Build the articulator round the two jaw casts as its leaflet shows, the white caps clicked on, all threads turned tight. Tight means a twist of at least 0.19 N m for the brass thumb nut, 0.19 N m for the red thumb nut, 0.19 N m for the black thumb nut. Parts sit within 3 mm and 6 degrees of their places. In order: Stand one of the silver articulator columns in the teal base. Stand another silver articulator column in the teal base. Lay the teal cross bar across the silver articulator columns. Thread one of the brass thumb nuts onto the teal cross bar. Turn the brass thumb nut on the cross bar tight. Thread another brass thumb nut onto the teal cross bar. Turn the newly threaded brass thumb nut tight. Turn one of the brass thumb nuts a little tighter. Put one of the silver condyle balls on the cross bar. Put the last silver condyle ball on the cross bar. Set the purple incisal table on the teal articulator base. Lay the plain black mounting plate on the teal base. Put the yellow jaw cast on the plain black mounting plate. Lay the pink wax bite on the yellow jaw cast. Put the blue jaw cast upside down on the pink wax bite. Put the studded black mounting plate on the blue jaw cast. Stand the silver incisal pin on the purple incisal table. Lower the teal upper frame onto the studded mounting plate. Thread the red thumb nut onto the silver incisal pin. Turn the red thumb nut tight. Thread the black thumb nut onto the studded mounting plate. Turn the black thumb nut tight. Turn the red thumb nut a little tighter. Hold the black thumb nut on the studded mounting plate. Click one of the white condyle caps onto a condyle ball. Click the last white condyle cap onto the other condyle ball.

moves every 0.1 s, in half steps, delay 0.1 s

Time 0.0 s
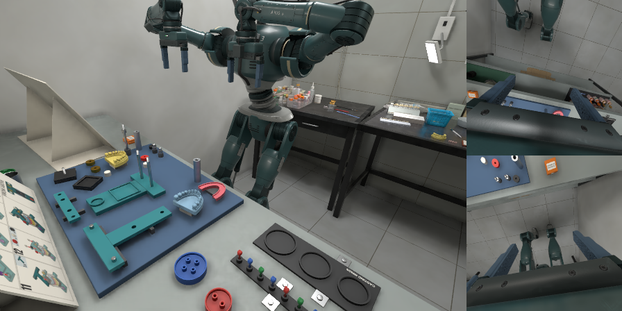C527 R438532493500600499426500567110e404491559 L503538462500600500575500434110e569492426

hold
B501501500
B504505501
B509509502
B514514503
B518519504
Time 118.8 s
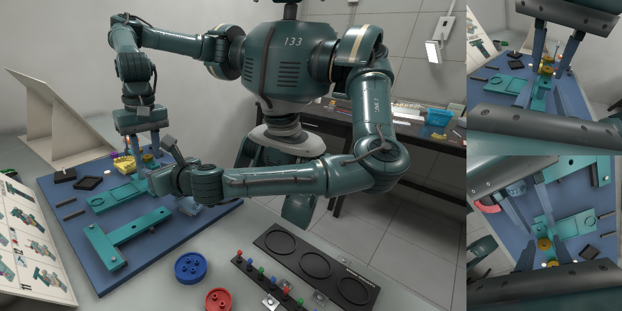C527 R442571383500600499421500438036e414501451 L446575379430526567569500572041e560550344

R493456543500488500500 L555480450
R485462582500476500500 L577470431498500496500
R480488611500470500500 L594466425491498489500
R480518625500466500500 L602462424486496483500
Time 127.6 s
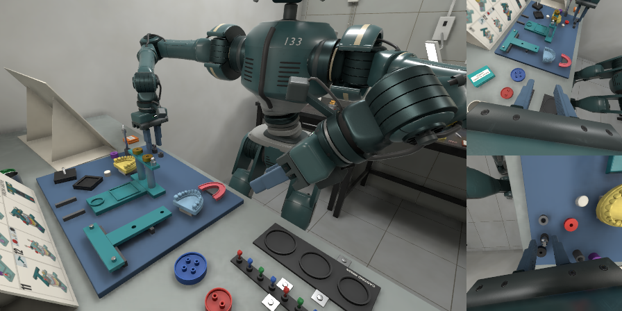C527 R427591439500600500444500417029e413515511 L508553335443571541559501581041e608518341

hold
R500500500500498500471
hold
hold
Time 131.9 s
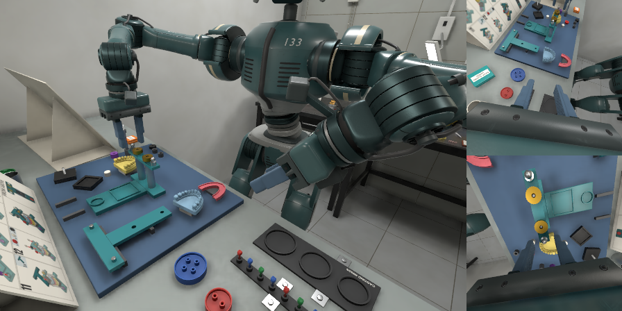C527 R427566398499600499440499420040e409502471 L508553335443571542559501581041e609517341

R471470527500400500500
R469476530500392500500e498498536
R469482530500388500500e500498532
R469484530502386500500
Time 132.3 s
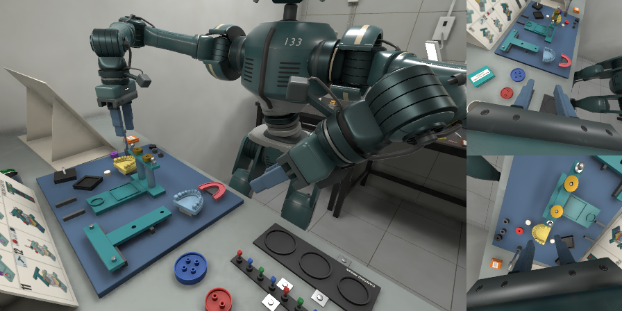C527 R420561404500600499512499401040e408501479 L508553335443571542559501581041e609517341

R469486530500386500500
R469488530500388500500
R471490529500388502500
R471492529500388502500e502506532
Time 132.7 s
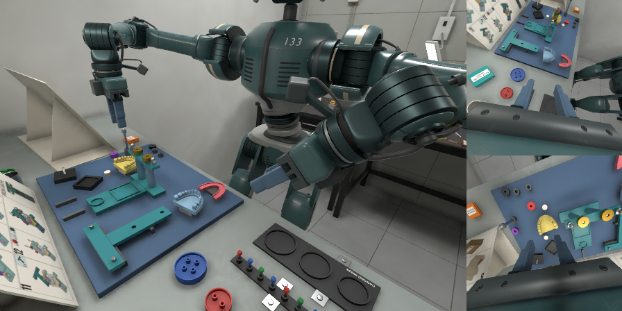C527 R414558411500600499580500440040e408504486 L508553335443571542559501581041e609517341

R469496530500386500500e503502530
R469496530500388500500
R469498532500386500500
R469502530500388500500
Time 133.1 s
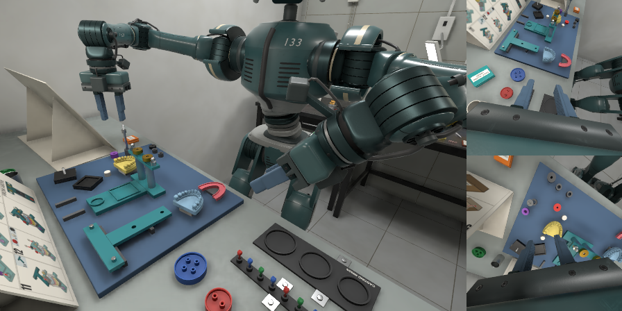C527 R408557417500600499598500518040e409505493 L508553335443571542559501581041e609518341

R469506530500386500500
R469510530500388502500
R469518532502388502500e505506526
R469526530502388500500
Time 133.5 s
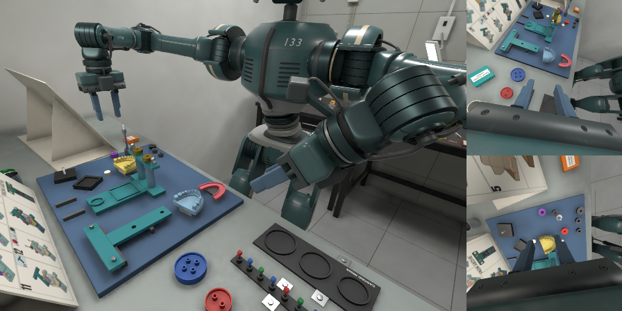C527 R401559423499600499555501584040e410508499 L508553335443571541559501581041e609517341

R471548527500390500500
R475574527500402500500
R484600518500436500500
R495608509500474500500
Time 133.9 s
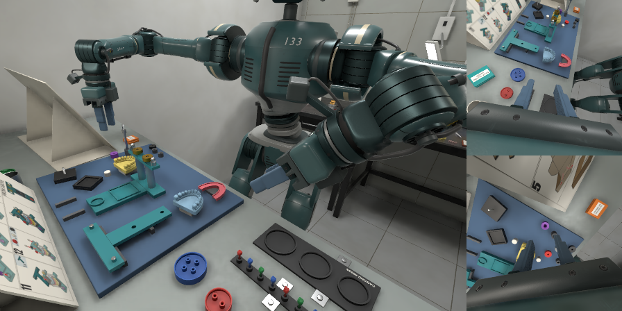C527 R396574428500600499492501600040e410512502 L508553335443571541559501581041e609517341

R500590502500494500500
R500556500
R500526500
R500508500
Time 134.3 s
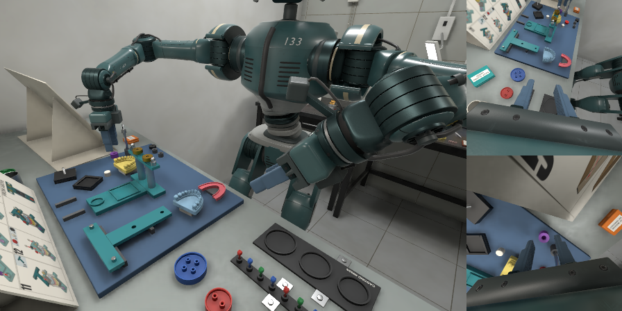C527 R396587429500600499489501599040e410515501 L508553335443571541559501581041e609517341

hold
hold
R502514500
R502526498e497500494
R502528500e495500492
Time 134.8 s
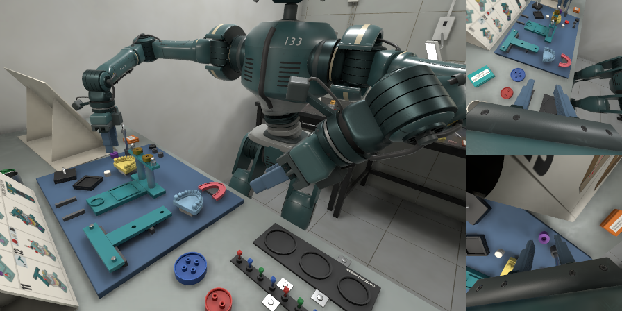C527 R396590429500600499489501599040e410516500 L508553335443571541559501581041e609517341

R500520500e499502494
R500512500e498502498
hold
hold
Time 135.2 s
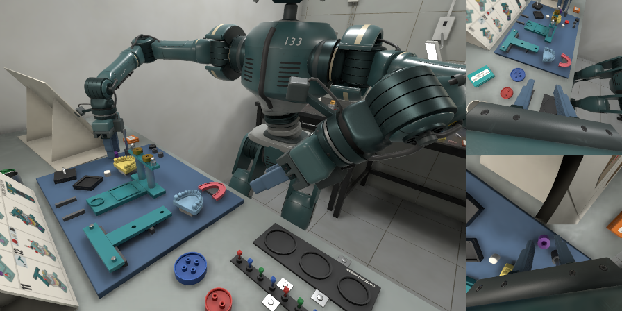C527 R396593428500600499489501599040e409516499 L508553335443571541559501581041e609517341

hold
R500500500500500500460
hold
hold
hold
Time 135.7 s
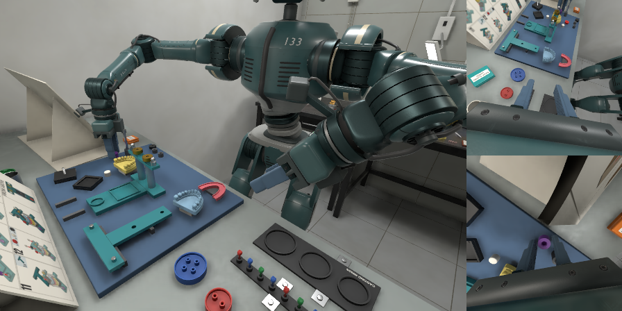C527 R396593428500600499489501599023e409516499 L508553335443571541559501581041e609517341

hold
hold
R500496500
R500482500
R501466492
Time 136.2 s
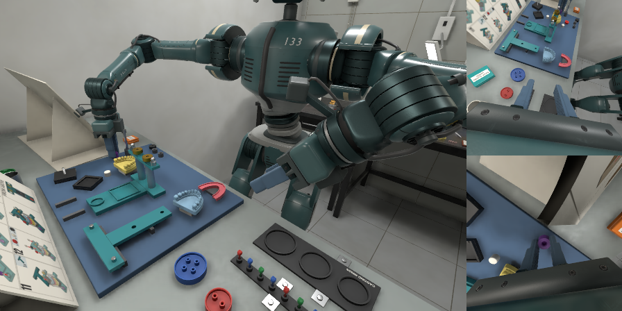C527 R396593428500600499489501599022e409515500 L508553335443571541559501581041e609517341

R510448463500496500500
R522440429500494500500
R531452400500492500500
R535472383500492500500
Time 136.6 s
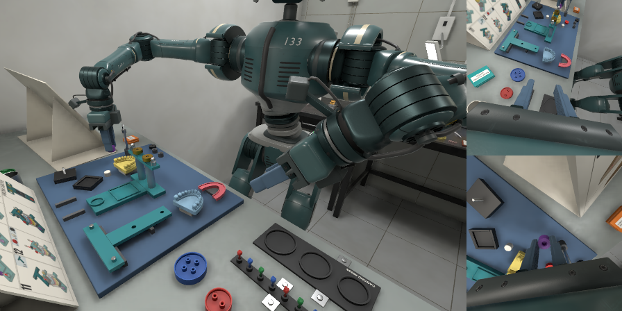C527 R399582418500600499486501599022e408513490 L508553335443571541559501581041e609517341

R538488373500490500500e498484373
R540498371500490500500e508492372
R538506373498490500500e518502373
R539516375498490500500
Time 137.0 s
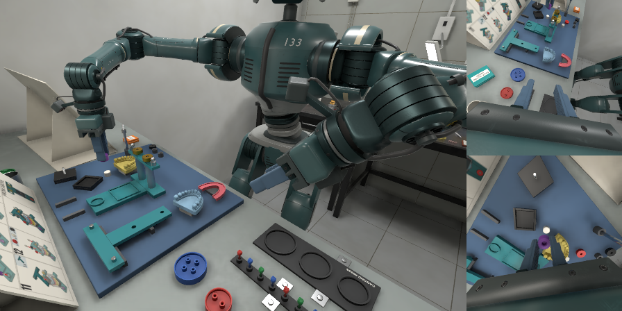C527 R407579392500600500479500598022e409511463 L508553335443571541559501581041e609517341

R537522381498490500500
R534526392498492500500
R524528423498494502500
R513526454
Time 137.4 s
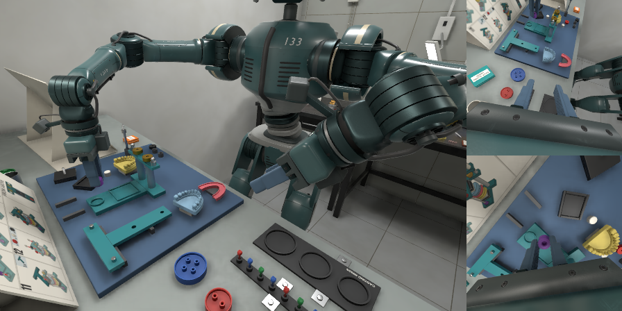C527 R415584368501600499473501596022e417515441 L508553335443571541559501581041e609517341

R502516482500498500500
hold
hold
hold
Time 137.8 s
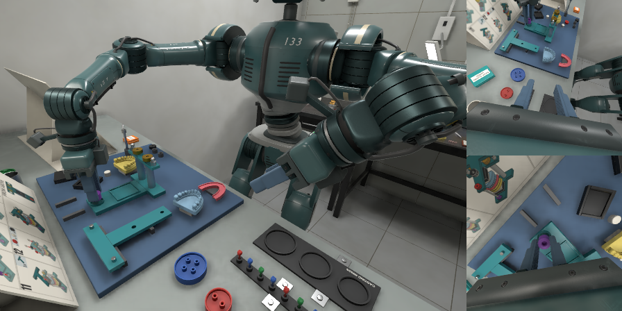C527 R416587364500600499472501596022e419517438 L508553335443571541559501581041e609517341

R500504500
R500510500
R500514502
R498514502
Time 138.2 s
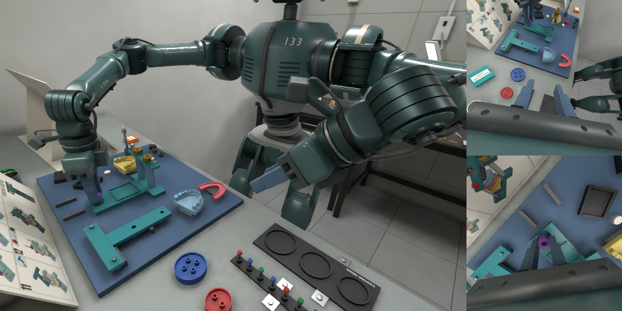C527 R416588364500600499472501596022e419518438 L508553335443571541559501581041e609517341

R498510500
hold
hold
hold
R500500500500500500540
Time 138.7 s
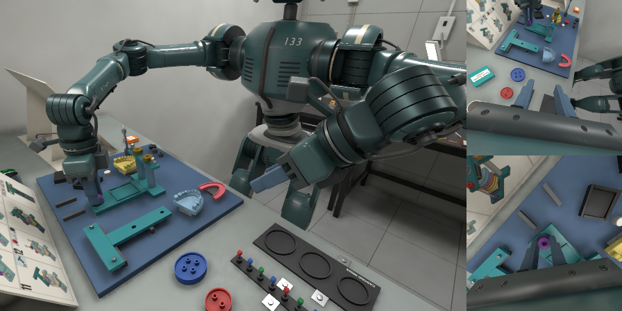C527 R415589364500600499472501596022e419518438 L508553335443571541559501581041e609517341

hold
hold
hold
hold
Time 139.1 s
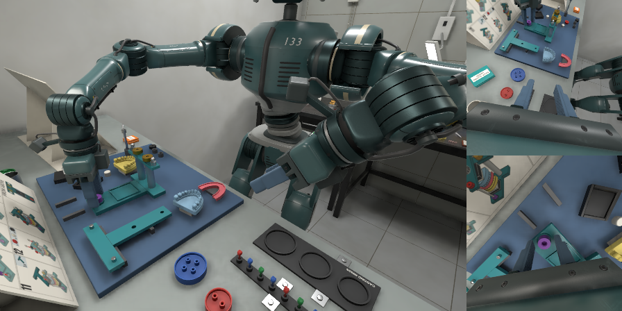C527 R415589364500600500472501596049e419518438 L508553335443571541559501581041e609517341

hold
hold
hold
R500492502
R496476504500502500500
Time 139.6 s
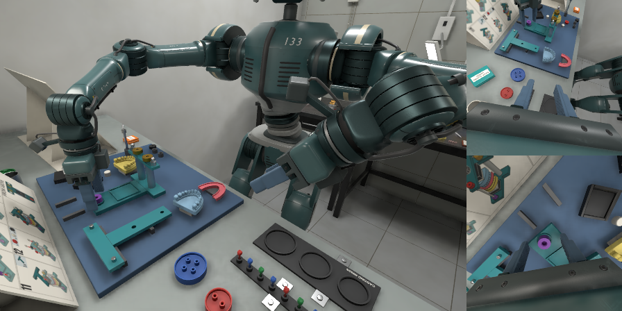C527 R415589364500600500472501596062e419518438 L508553335443571541559501581041e609517341

R481468524500512500500
R452476558500530500500
R431492584500542500500
R426506593500546500500
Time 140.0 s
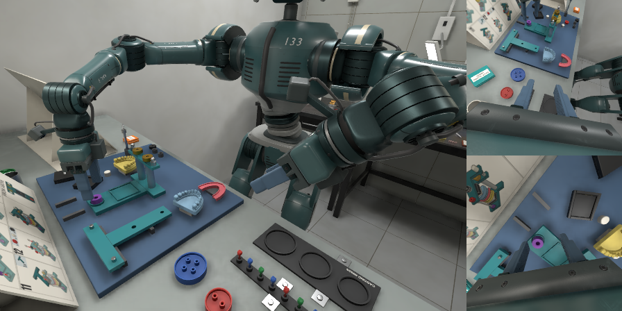C527 R409584373500600499486501599062e413515449 L508553335443571542559501581041e609517341

R438516577500538500500
R458520553500526500500
R477516529500514500500
R491508511
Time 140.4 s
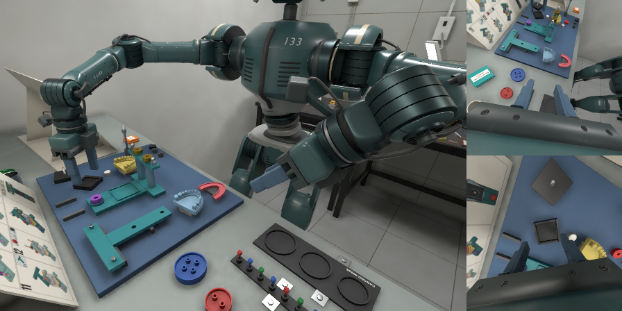C527 R397587387500600499510501599062e409516460 L508553335443571541559501581041e609517341

hold
hold
hold
hold
R500514498
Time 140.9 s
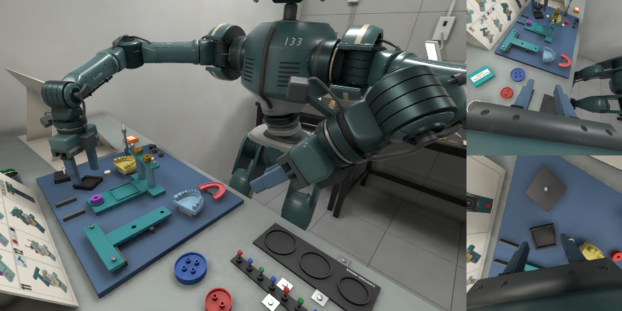C527 R397588387500600499511501599062e409516460 L508553335443571541559501581041e609517341

R500526498
R500528500
R500518500
R500510500
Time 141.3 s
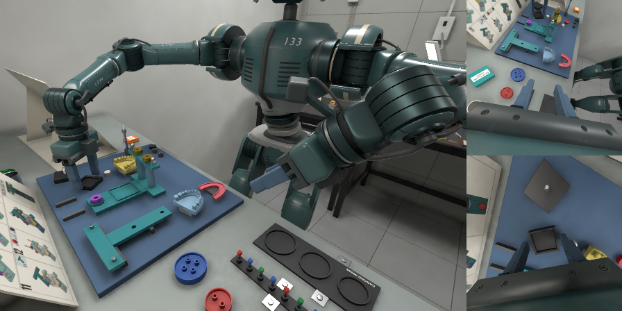C527 R397593387500600499511501599062e410519459 L508553335443571541559501581041e609517341

hold
hold
hold
R500500500500500500460
R500500500500500500460
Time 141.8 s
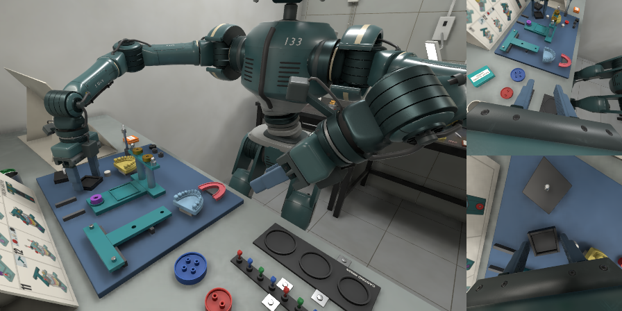C527 R397593387500600499511501599059e410519459 L508553335443571541559501581041e609517341

R500500500500500500460
R500500500500500500460
R500500500500500500490
R500500500500500500490
R504490500500498500490e500486496
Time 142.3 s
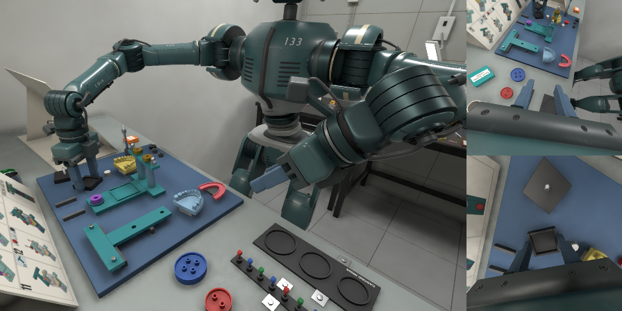C527 R397593387500600499511501599051e410519459 L508553335443571541559501581041e609517341

R508472497500494500500e498478500
R533460486500472500500
R574458474500436500500
R606466460500408500500
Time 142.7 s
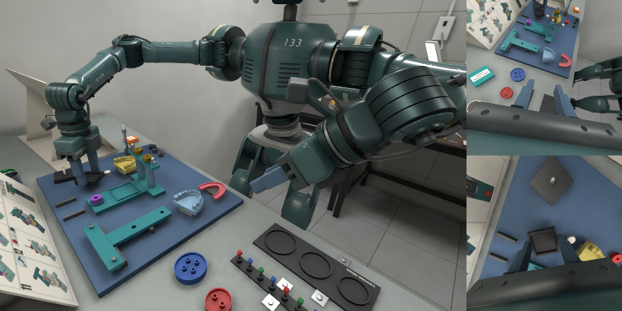C527 R404586384500600499488501599051e410515458 L508553335443571541559501581041e609518341

R618488457502396500500
R603506463502410500500
R572516474500438500500
R539512486498466498500
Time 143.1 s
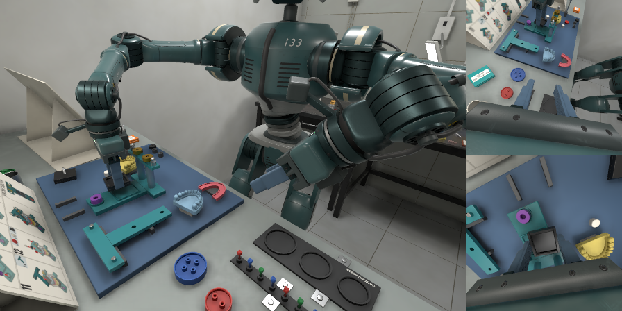C527 R425586377499600500432500573051e413515450 L508553335443571542559501581041e609518341

R515508494
R504502498500498500500
hold
hold
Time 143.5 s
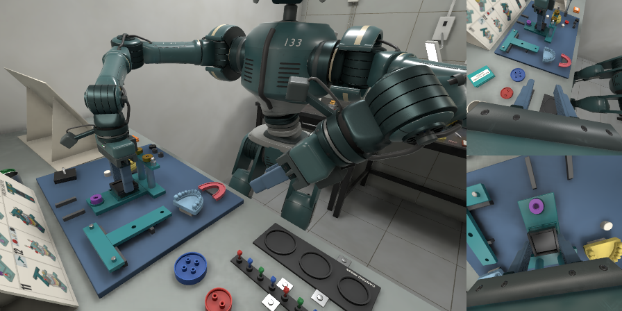C527 R427587376500600499428500569051e413515449 L508553335443571541559501581041e609518341

R496504502
R496510502
R496514500
R498514500
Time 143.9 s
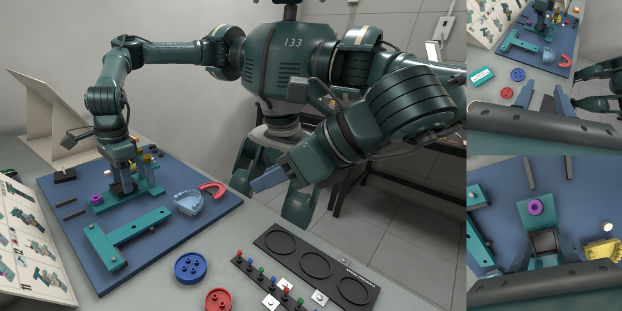C527 R426589376500600499428500569051e413516449 L508553335443571541559501581041e609518341

R500510500
hold
hold
hold
R500500500500500500523
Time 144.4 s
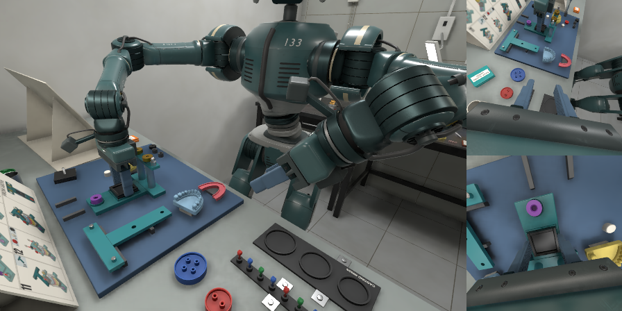C527 R426590376500600499428501569051e413517449 L508553335443571541559501581041e609518341

hold
hold
hold
hold
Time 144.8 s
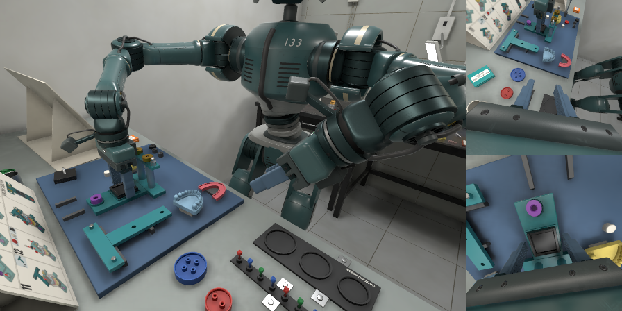C527 R426590376500600499428501569074e413517449 L508553335443571541559501581041e609518341

hold
R500490500
R500470500
R498436504498508500500
R495400513498520500500e492448523
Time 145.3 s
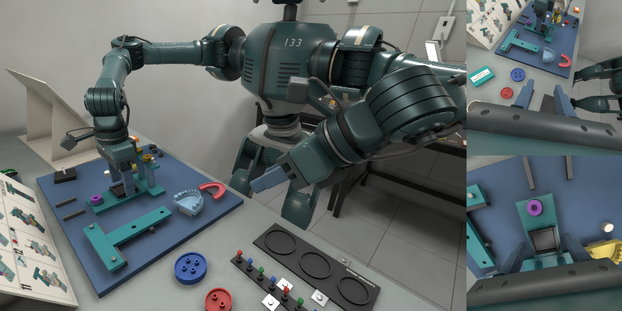C527 R426586376500600499428501570074e413514450 L508553335443571541559501581041e609518341

R488394534500546500500e488442542
R479416561502582500500
R473462581502608498500
R471500588500618498500
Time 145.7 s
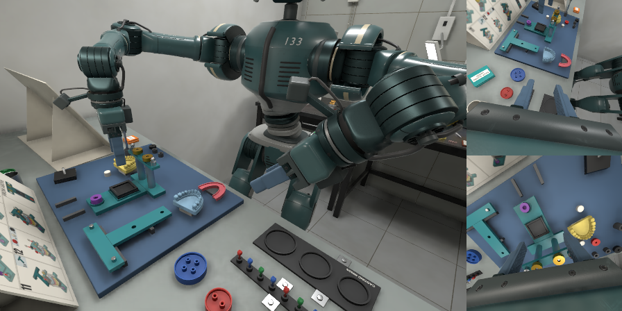C527 R423567386499600499465501593074e409505463 L508553335443571542559500581041e609517341

R473538587500616498500
R473560583502614500500e490518576
R479566569502594500500
R487556544500560500500
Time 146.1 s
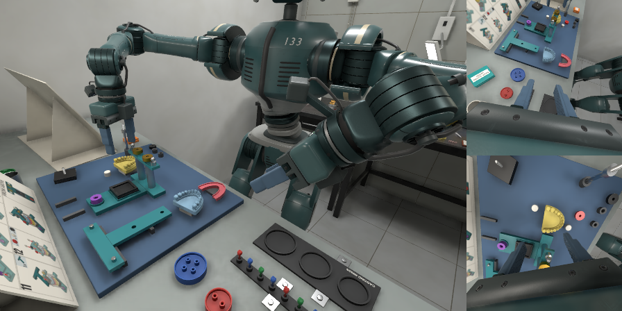C527 R418575404499600499545501589074e407509479 L508553335443571542559501581041e609517341

R494538523500530500500
R497516508502512500500
hold
R500498498500500500500
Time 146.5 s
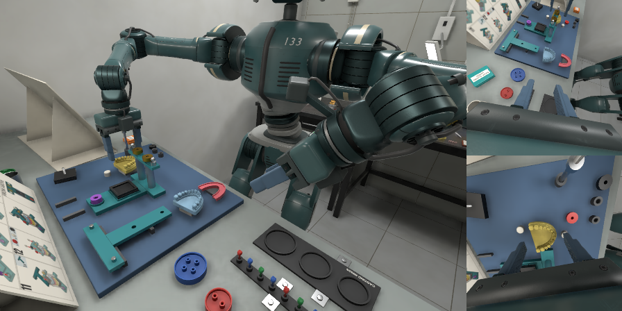C527 R416582408500600500562501578074e407511481 L508553335443571541559501581041e609517341

hold
R500512500
R500536500
R502548500
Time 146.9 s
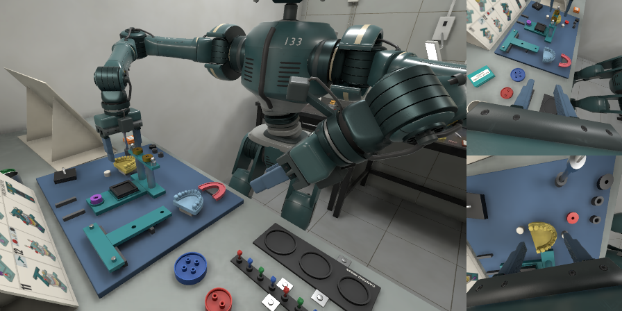C527 R416585408499600499562501578074e407512480 L508553335443571541559501581041e609517341

R502542500
R500528500
hold
hold
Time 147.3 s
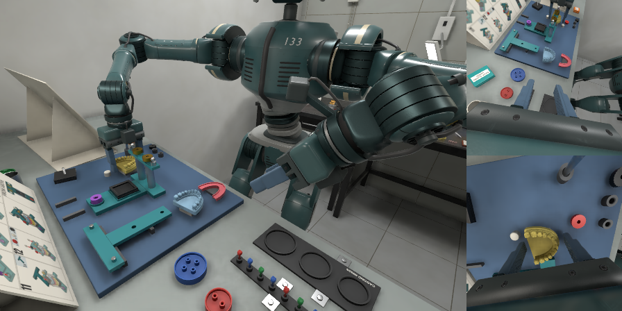C527 R416591408500600499562501578074e407514479 L508553335443571541559501581041e609517341

hold
R500500500500498500460
R500500500500498500460
R500500500500500500460
R500500500500500500460
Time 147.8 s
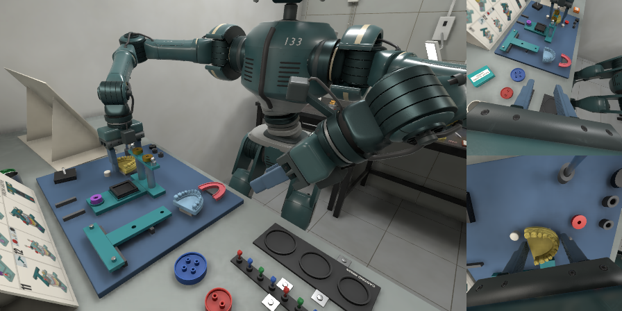C527 R416591408500600499562501579057e407514479 L508553335443571541559501581041e609517341

R500500500500500500490
R500500500500500500490
R500490500500500500490
R500470500
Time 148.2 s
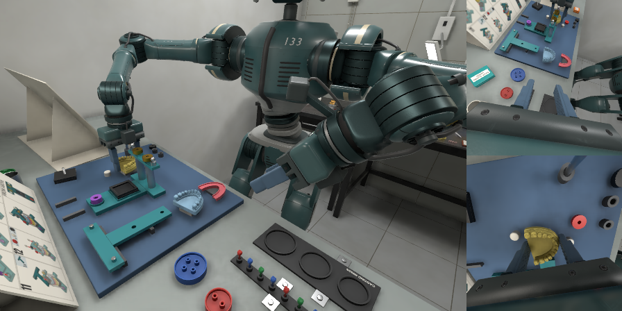C527 R416591408500600500562501579056e407514479 L508553335443571541559501581041e609517341

R500436498
R500398498500502500500e502462516
R501382490500526500500e504452504
R506386477500564500500e505454489
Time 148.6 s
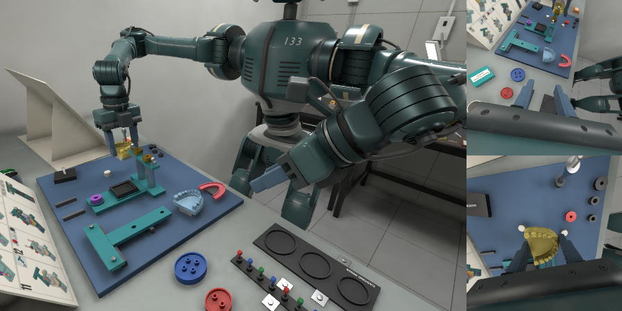C527 R416572407499600499567501574056e407507482 L508553335443571541559501581041e609517341

R510410467500594498500e505464473
R512438460500608498500e506468463
R512464460500616500500e506478461
R512478460500616500500e508480459
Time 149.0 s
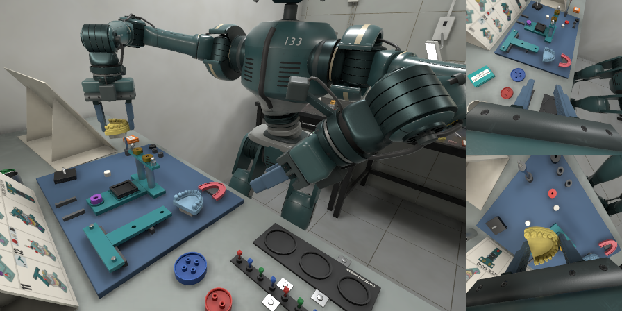C527 R419558400500600499600500508056e408500475 L508553335443571541559501581041e609517341

R512486460500616500500e508482461
R510492461500618500500e510484459
R512502460500618500500e510488459
R512508460500618500500e510492461
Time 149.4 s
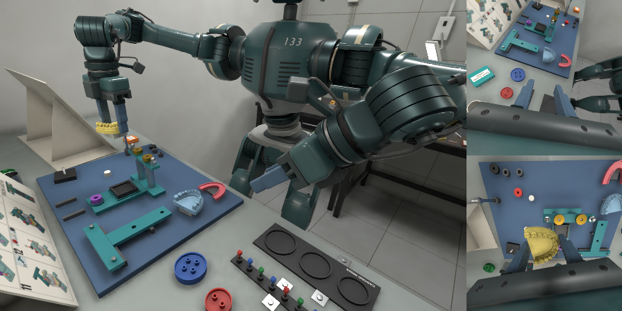C527 R421556391500600499572499431056e410497466 L508553335443571541559501581041e609517341

R512514460500618500500e512492458
R512520460500618500500
R512528460498618500500
R512542462500616500500
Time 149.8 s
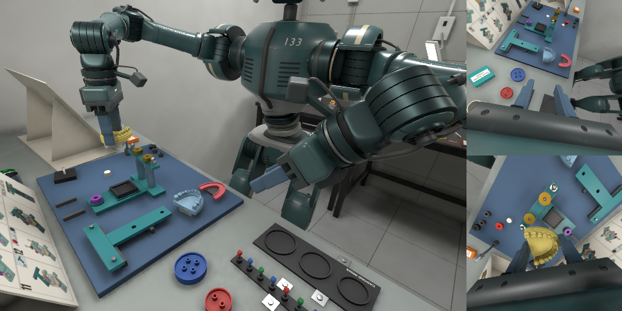C527 R424560383500600499495499400056e413496457 L508553335443571541559501581041e609517341

R510562463500608500500
R510588467500596500500
R508592479498568500500e507530469
R503570492498532500500
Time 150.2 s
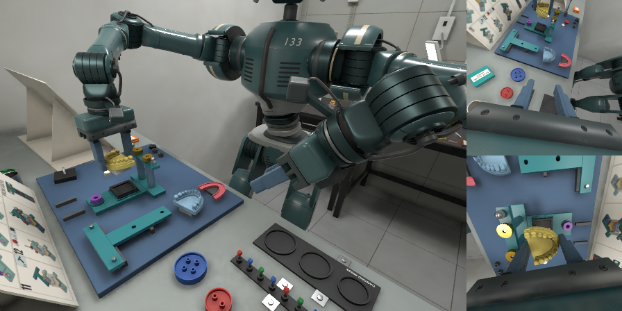C527 R426577376500600499434499425056e415502448 L508553335443571541559501581041e609517341

R500540498
hold
hold
R500498502
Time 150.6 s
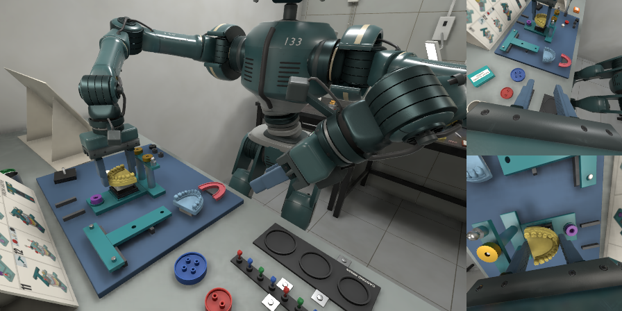C527 R426582376500600499431499428056e415504447 L508553335443571541559501581041e609517341

hold
R500502500
R502506500
R502512502
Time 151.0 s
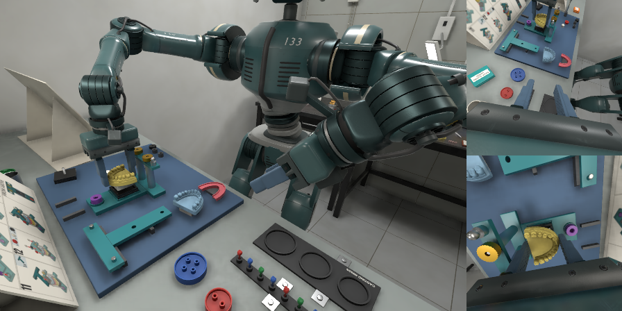C527 R426583376500600499431499428056e415505447 L508553335443571541559501581041e609517341

R500514502502500500500
R500512500
R500508500
R500504500
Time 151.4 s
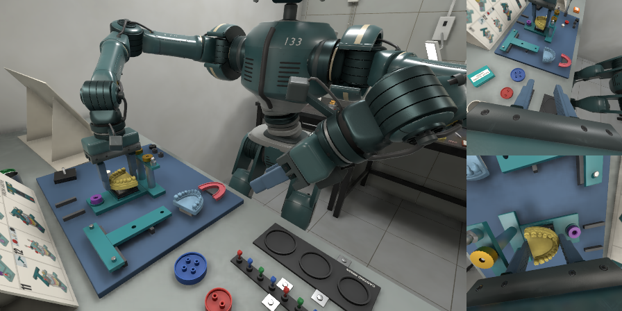C527 R426585376500600500431500428056e415506446 L508553335443571541559501581041e609517341

R500502500
hold
hold
R500500500500500500513
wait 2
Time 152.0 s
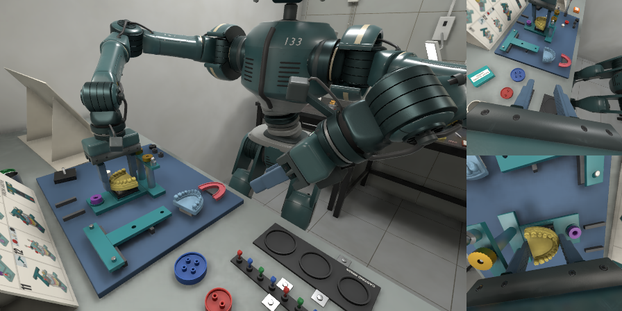C527 R426586376500600499431500428062e415506446 L508553335443571541559501581041e609517341

hold
R500492500
R500476500
R500446500
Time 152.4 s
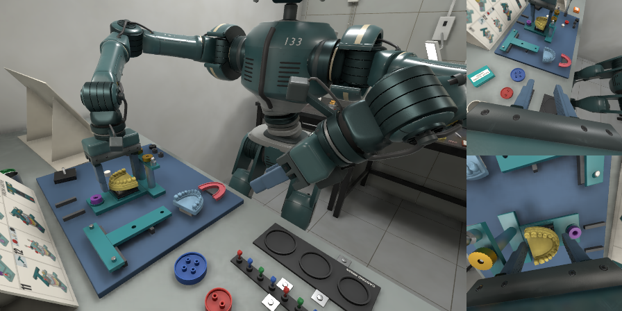C527 R426585376500600499431500428069e415505447 L508553335443571541559501581041e609517341

R500412500
R520396500500484500500
R553402502500456500500
R589430504500430500500
